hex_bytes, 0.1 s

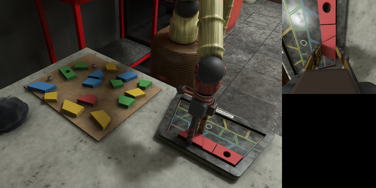R 208 655 565, -1 100 -1, -59 -1 -81, 50. Base. Camera 709, 1 64 77, 100 -2 0

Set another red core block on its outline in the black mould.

8057FF8117C9801800A9B800800800
